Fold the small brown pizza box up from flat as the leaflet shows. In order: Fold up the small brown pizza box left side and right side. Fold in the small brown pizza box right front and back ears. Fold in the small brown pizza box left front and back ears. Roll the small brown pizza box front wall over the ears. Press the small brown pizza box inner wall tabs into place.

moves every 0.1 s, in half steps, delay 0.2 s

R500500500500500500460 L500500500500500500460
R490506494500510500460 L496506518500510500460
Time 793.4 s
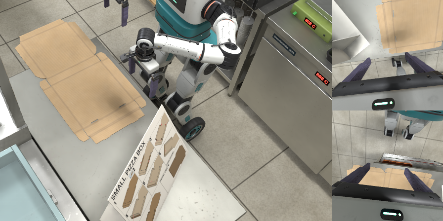C557 R475838591500600500562500421128e441788655 L509838498500600500438500578128e584781494

R475514482500524500460 L489514544500524500460
R459522469502536499500 L481522573498538501500
R446528460500548500460 L477528595498548501460
R442532458500556500462 L474532606500554500475e454498508
R440534457500556500500 L473534609501556502500e444498513
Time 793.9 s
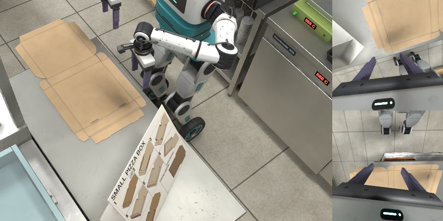C557 R467842585501600501539501408084e440790653 L506842513499600499461501592082e578782495

R439536455500556500500 L474534608501556502500e440502515
R440536454500556500500 L474534608500556500500e433506519
R440536454500556500500 L474536608500556500500e428504526
R440538457500556500500 L474538606500556500500e424506532
R440540457501554502500 L475540605498554501500
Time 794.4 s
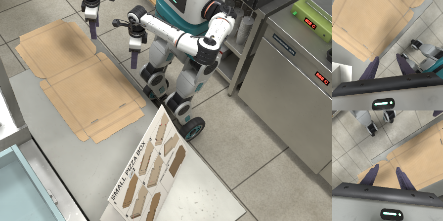C557 R451852572503600502486502401065e441794645 L498852543499600498514502599065e560782500

R441540456501554502500 L474540606499554503500
R443544455501554502500 L473542604501554502500
R441546456501554502500 L474546603500554500500
R444550457501554502500 L475550600500552500500e427520564
R445554459501552502500 L476554598498550501500
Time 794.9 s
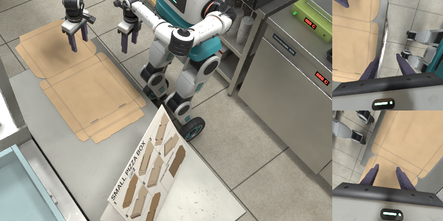C557 R434864561504600503439505421065e444799633 L491864572498600498562503578065e538787514

R452552464499542503500 L481550582499542503500
R467542474499530503500 L486542557501530502500
R481526485499518503500 L491528531501518502500
R493512490 L496512513
R497504495
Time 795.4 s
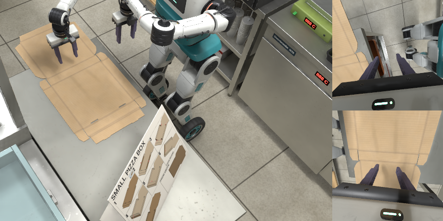C557 R424876553504600503415505447065e450806621 L487876591497600498585504553065e525793528

L500500500500500500500
R500500500500500500500
hold
hold
B505500503
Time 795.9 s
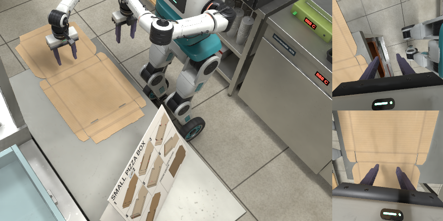C557 R423876553504600502415504448065e450806620 L487876591497600498585504552065e524794529

B517500509
B533501518
B545501525
B552501528
R501502497 B551501527
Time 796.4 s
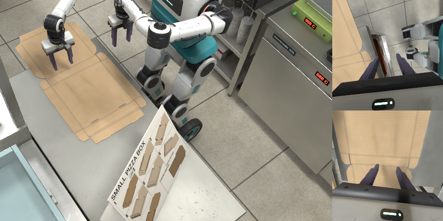C557 R417876538504600502418504444065e441806607 L479876580496600497583505556065e519793519

R502500499 B543501523
B530501516
R502496504 B513500508
hold
hold
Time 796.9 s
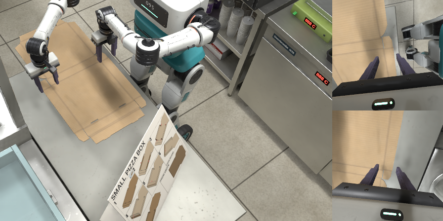C557 R408877513504600503422505438065e427806584 L466877560497600498578504562065e512794503

hold
hold
hold
hold
R500520500 L502520499
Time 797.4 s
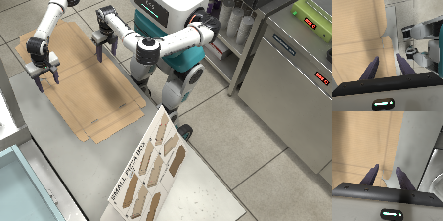C557 R409876515504600503422504438065e428806585 L467876561497600497578504562065e512794503

R501540497 L501540497
R501548497 L499548498
R500544500 L499544498
R500538500 L500536500
R500526500 L500526500
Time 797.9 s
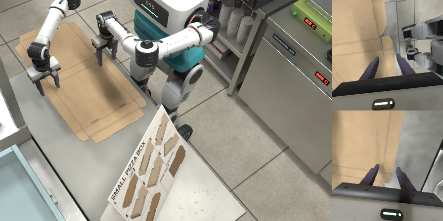C557 R409886514504600503422505438065e429811584 L467886560497600497578504562065e511799503

R500514500 L500514500
hold
hold
R515512512 L487508489499500503500
R528514524503502496500 L475502477
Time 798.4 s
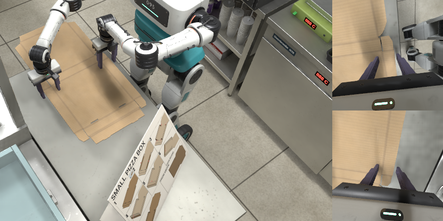C557 R409888514503600503422504438065e429812584 L467888561497600497578504562064e511800503

R528514524 L472500476497500504500
R523514518502500499500 L472498476496500502500
R523510518496498506500 L472496476504498494500
R523508518491498514500 L474492475511498487500
R523506518489500514500 L474490475513498486500e501512497
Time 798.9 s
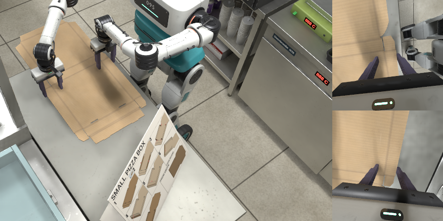C557 R411887516498600498421497438067e423811592 L466887560502600501579497561067e511802503

R525504518492500511500 L473488473510498488500e500506500
R528502519496498506500 L470488473504498494500e497504504
R529502521500498500500 L470488473502496499500e497494504
R528504519503498496500 L474492475497496504507e500492500
hold
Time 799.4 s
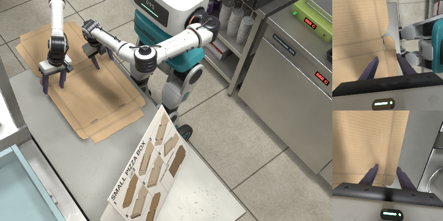C557 R412885517483597486423478440068e418808600 L465884559518597514577478559068e511805504

L478502480
hold
hold
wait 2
R500516500516500483500 L497508495485500519500
R482514487524500472500 L515514508479500529500
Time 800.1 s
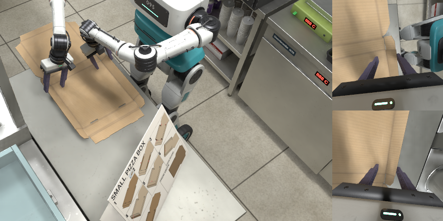C557 R413884518481597485424476440068e417807602 L464883558519597515577476560068e510805504

R474512480520500474500 L527518518482500525500
R480514483516500478500 L522520516483500520500
R493520495514500484500 L509518509488500515500
R514516513 L486508489495500507500
R525512523499502503500 L473502478503500496500
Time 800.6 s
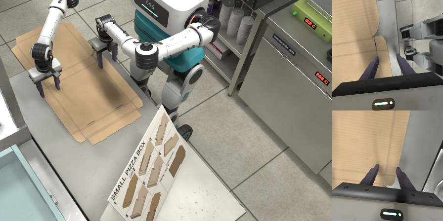C557 R409887514502600501421502438065e426811587 L468887561498600498579502562065e511800503

R522508520490500512500 L474496480509500486500
R514502515488500515500 L486490489513500482500
R514496515492500511500 L487484489511500487500
R514492515 L485482488e502490499
R516486514503500496500 L484480486497500504500
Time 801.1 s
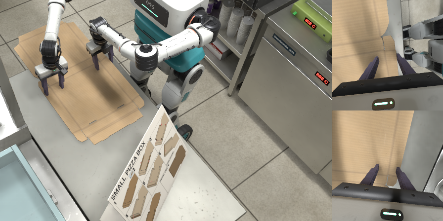C557 R413887517493600495422492439064e421810594 L464886558506600504579492561065e511802503

R514478513507502492500 L486478489493500508500
R515478512510500488500 L486480489490500512500
R517486511511500486500 L484488486489500514500
R517492511509500486500 L482494487491500514500
R516498514510500488500 L482500487490500512500
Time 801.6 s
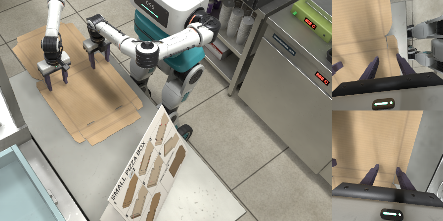C557 R417882521499600500421499438065e420807596 L460881554500600500579500562065e512798503

R517502516511500487500 L483504484489500513500
R519506515510500488500 L481506485490500512500
R518508513509500491500 L482510487492500511500
R514510511505500493500 L486510489495500507500
R507506505503500496500 L493506495
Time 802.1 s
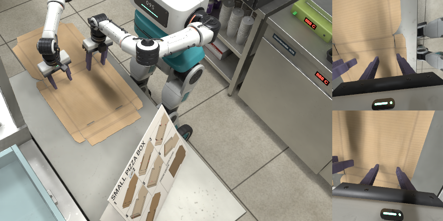C557 R422882525511599509422514439065e421809594 L455881550489599491578515561065e512795503

R497500499500500500500 L503500501502500499500
R486492489496500506500 L514494511504500495500
R473490478492500511500 L527492522508500489500
R461494468489500513500 L539498532509500486500
R456502467489500513500 L544504533511500486500e501506497
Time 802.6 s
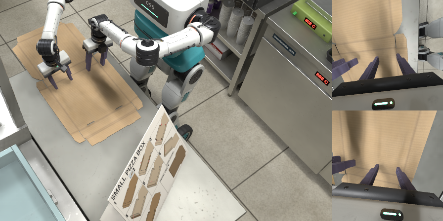C557 R420882524509599508422512439065e422809593 L456881552490599493578512561065e512796503

R459504469491500514500 L540504529510500488500e501506497
R473504478492500511500 L527504522509500491500e501506497
R488502490 L513502511
hold
R498500501
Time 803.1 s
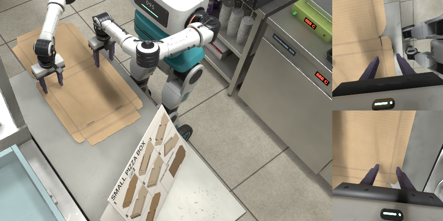C557 R412883517500600500421500438065e423808591 L465882558499600500579500562065e512797502

hold
R493500495 L500502500503500496500
R477502481502500499500 L502506499509500486500
R469506471503500496500 L501508497515500481500
R476512476504500495500 L501508497517500480500
R487518489503500496500 L500510500513500482500
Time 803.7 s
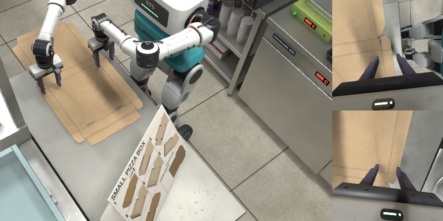C557 R409883515501600501421501438065e425809588 L465883559504600503579495562065e512799502

R494520496 L501516502
R497520499 L501518502501500497500
R500518500 L500518500
R506514504 L500522500
R517512516502500499500 L500520500502500499500
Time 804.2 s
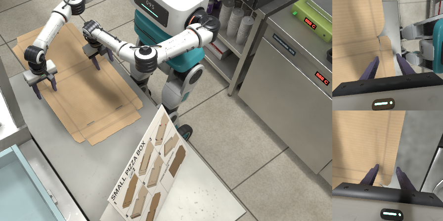C557 R406887512504600502421504438065e433812579 L465885558516598512577480560065e511805503

R528514524503500496500 L499520498
R526514520
R523514519502500499500
R519510515494500510500
R521508514489500514500
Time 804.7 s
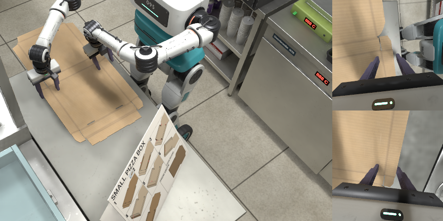C557 R408888514501600501421501439067e426811587 L465886559515598512577480560063e511805503

R521506514489500514500
R522504516491498509500
R524502517496498505500
R518502513503500496500
R499502498513500486500 L497520495
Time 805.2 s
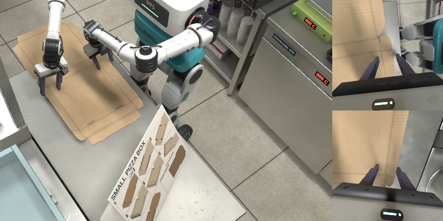C557 R409885515484598487423480440067e419808598 L465886559516598513577480560063e511805503

R481504485519500479500
R477502481516500478500
R481502485511500483500
R485506488511500487500
R488506490510500488500 L498520496
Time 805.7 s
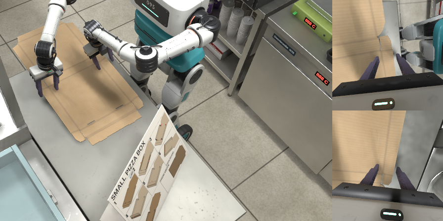C557 R407885513495600496421493439065e425810589 L465886559515598512577480560064e511805503

R495506496505500493500
hold
hold
hold
hold
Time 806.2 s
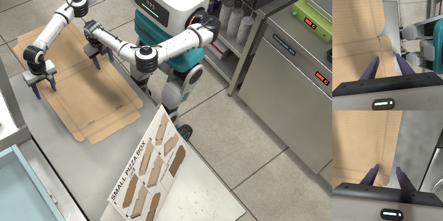C557 R405886511504600503421504439065e437812576 L465886559515598512577481560064e511805503

hold
R495504498
hold
R496504497
hold
hold
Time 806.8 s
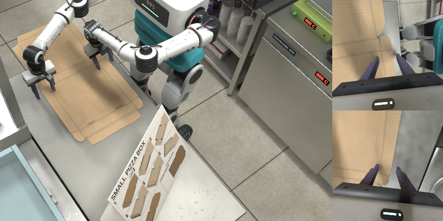C557 R405886511503600502421504439065e438812575 L465886559515598512577481560064e511805503

R499510503 L499514498495500507500
R500516504 L500510500488500515500
R501514506 L501512502482500523500e501468502
R507508505 L499514498480502526500
R519510515 L487510489488502515500
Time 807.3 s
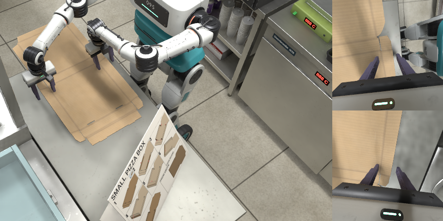C557 R404888512503600503421504439065e436813577 L465886559509599507578489561065e511803503

R529512521500500500500 L473502478
R523508518493500508500 L472496476506498490500
R516506514488500515500 L479492481514498484500
R516502514489500514500 L480486483511500487500
R521498519496500505500 L477484481504500495500
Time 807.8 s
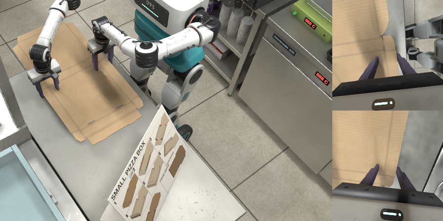C557 R408887515497600497421496439065e423810591 L463887557503600502579496561067e511801503

R526492520504498495500 L476480479497498504500
R529486521510498488500 L472480476490498512500
R531488520513500482500 L471482474487498518500
R531492520515500481500 L472486476487500518500
R531500520515498481500 L472494476488500515500
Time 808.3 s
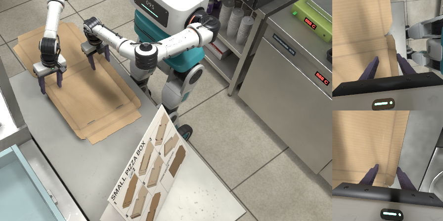C557 R410883517492600494421490439067e420808595 L460883555507600505579491561067e511800503

R532506519513498482500 L474500475488500515500
R531512520514500484500 L475504477488498515500e503482501
R528510519514500484500 L474506475487498518500
R525514518512500485500 L472512476488500515500
R529520521511498486500 L476516479490500512500
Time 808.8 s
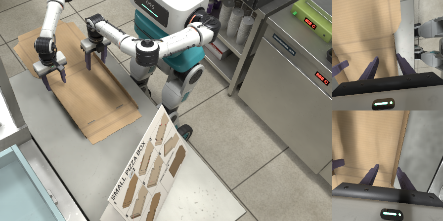C557 R416881521505600504421507439066e422808592 L455880551494600496579507561066e512796504

R523520518508498489500 L483512484
R514516509 L491506491
R498508496502500499500 L501502497500500500500
R485502488497500504500 L513498507504500495500
R469502475493500508500 L532500522508500489500
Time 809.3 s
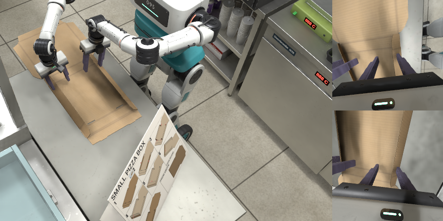C557 R419882523511599508422514439065e423809591 L452882549488599491578515560066e511795504

R458504467492500511500 L543506532510500488500
R458504467492500511500 L541508531508500489500
R469502475492500511500 L531504525508500489500e500502500
R484502486 L516502514
R494500496497500504500 L505500504
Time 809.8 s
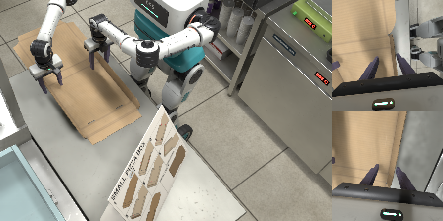C557 R410883516502600502421503439065e425809588 L461882555498600499579502561065e512797503

hold
hold
hold
hold
R502500499
R503500501
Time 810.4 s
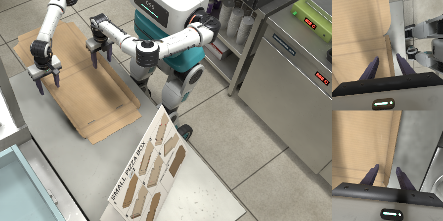C557 R408883515500600500421500439065e425809588 L462882556500600500579500561065e512797503

hold
hold
hold
R504474503500500500490 L503474496500500500490
R509448509e492464511 L509448491499500498500e504488495
R523436531503500501500 L524438472496500497500e524462481
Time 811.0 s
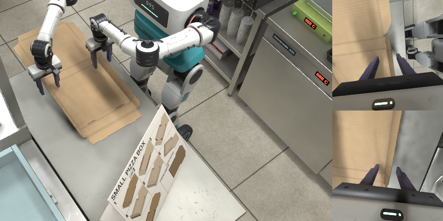C557 R409883515500600500421500439065e425809589 L462882556500600500579500561065e512797503

R539442554505500502500 L541444452496500497500
R553464567505500502500 L551464438496500497500
R560488577506500504500 L560490429495498496500
R563504582 L562504423495500494500e564492449
R564508582505500502500 L562506423495500494500e563492456
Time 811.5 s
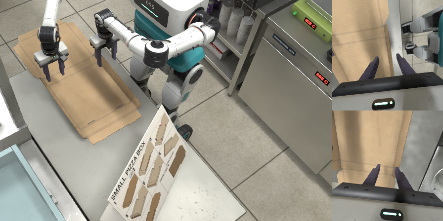C557 R419869528497600503421499439055e417798603 L472869545501600497579501561065e524789492

R565508583507500501500 L563506425495500496500e568496458
R564508582507500501500 L563506425495500496500
R563506582505500502500 L562506423495500494500
R563506582506502504500 L562508423495500494500
R563510582508502503500 L561510426495500496500
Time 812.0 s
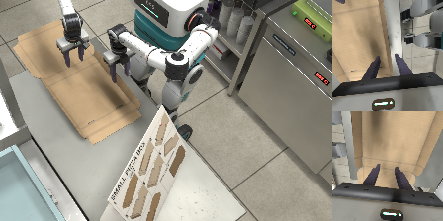C557 R436871550494600506421499438055e412797617 L489870524505600493579501561055e544788480

R563514578507500501500 L560512429494500496500e571502481
R550516562505500502500 L548514444495500496500e554500488
R534516543 L532514461495500496500
R519512524504500498500 L516510478
L504504491
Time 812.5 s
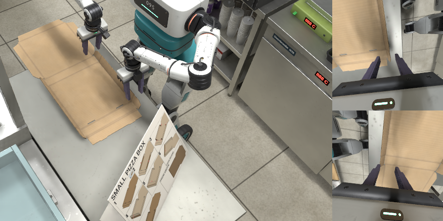C557 R451873569490599510421498439055e411798621 L504873506508599489579500561055e562790475

R501502502
hold
R500500500
hold
R500506500 L500506500
R500534500 L501536502
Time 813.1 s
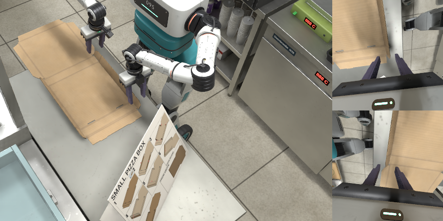C557 R453875572491599512421500439055e411798621 L505874504509599488579500561055e562790475

R502562499e501526488 L501562502
R500558500 L500558500
R500536500500500500460 L499536498500500500460
R495514496498500501460 L495514496501500502460
R492500493498500501460 L490500494501500502460
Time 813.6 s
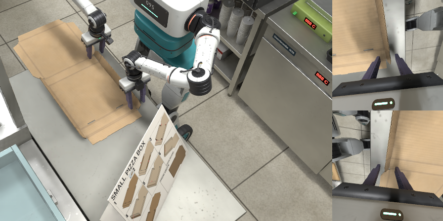C557 R453886571491599512421500439055e411803620 L505886504509599488579500561055e560796474

R493496495500500500500 L493496495
R497498499500500500466 L497498499500500500460
L500500500500500500474
L500500500
hold
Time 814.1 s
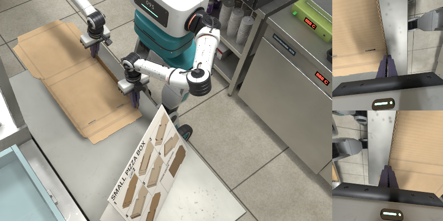C557 R451886571491599511421500439002e411803620 L504886503509599489579500561002e560796474

hold
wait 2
R494502496500480500500 L497500499499518498500
R490502494500458500500 L493500499499536498500
R488502490500436500500 L488500502499554498500e494494501
R490502489500420500500 L484500504500566500500e493492504
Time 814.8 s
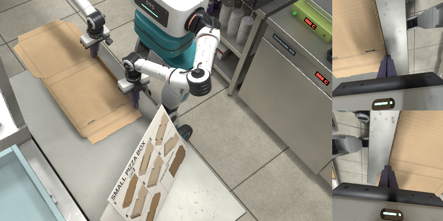C557 R450886570489599510431500428002e411803620 L503886502507599487587500550002e560796474

R493502490500414500500 L480500510500572500500e493492504
R497502490500412500500e497490513 L482500518500574500500
R503502489500412500500 L484500522500572500500
R509502491500412500500 L483500524500572500500
R515502494500414500500 L486500530500572500500
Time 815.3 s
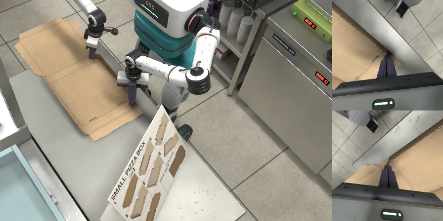C557 R449886567485599500495500400002e411802622 L499886505499599486600500492002e559794474

R518502495500414500500 L486500534500572500500
R521502498500412500500e498490514 L488500538500572500500
R527502500502412499500 L490500537500572500500
R531502504502414499500 L492500538500572500500
R532502506502416499500 L494500537501572502500e496494502
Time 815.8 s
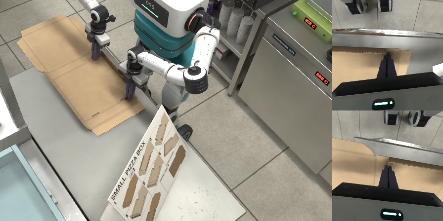C557 R453886566489599489570500429002e411800625 L496886514490599490572500430002e556794475

R533502508502414499500 L496500536501574502500e494492505
R531502509502416499500 L497498533501572502500
R528502510502426499500 L499498528501562502500
R521502510502442499500e501492502 L499498521501550502500
R513502507502468499500 L501498511501528502500
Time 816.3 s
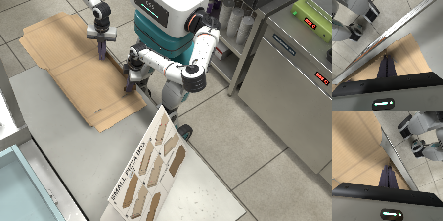C557 R462886567500599484600500501002e410799628 L494886524486599498512500401002e554793476

R502502504502494499500 L500498500501504502500
R489502501502528499500 L500500491501474502500
R479502502502560499518 L502498481501446502528
R471502506502582499500 L508498476501422502500
R469500514502596499540 L514498475498410501540
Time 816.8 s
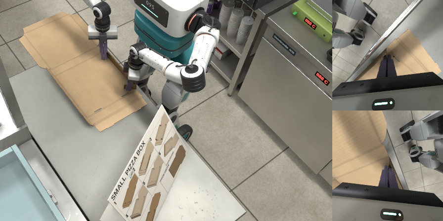C557 R462886567500599484600500499002e410799629 L495886524486599498514500401002e554794476

R472498516502598499540e499502503 L517496480498408501540e497498499
R478498518500588500533 L517498485500416500529e497496499
R488498511500554500500 L511500490500450500500
L504500495500482500500
hold
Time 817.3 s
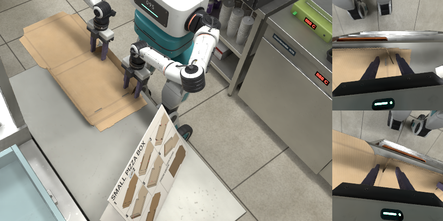C557 R456885572490599489571500429060e410800629 L498885520491599489576500436060e554794476

R500500500
R500500500500500500495 L498500501500502500495
R497482499500504500500 L498482501500498500500
R495456498500512500500 L496456497500490500500
R481434489501528497500 L486434485502476499500
